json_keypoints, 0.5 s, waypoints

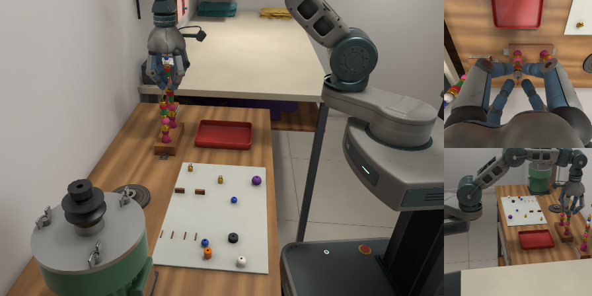R 634 -250 178, -1 0 -100, 82 57 0, 27, tips 0 -23 157, 23 0 157, 0 23 158, -23 0 158. Base. Camera 571 719 555, -8 -84 -53, -100 9 1
{"arm": {"points": [634.7, -249.9, 298.4, 614.6, -263.1, 178.5, 653.4, -235.9, 178.4], "thumb": [0.0, -23.3, 157.1], "index": [23.0, 0.0, 157.4], "middle": [0.0, 23.0, 157.6], "ring": [-23.2, 0.0, 157.6]}, "base": [0.0, 0.0, 0.000]}

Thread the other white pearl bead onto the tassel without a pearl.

{"arm": {"points": [626.3, -219.0, 347.2, 605.9, -232.4, 227.3, 645.3, -204.8, 227.2], "thumb": [0.0, -23.0, 157.2], "index": [23.7, 0.0, 157.5], "middle": [0.0, 23.5, 157.6], "ring": [-23.6, 0.0, 157.6]}}
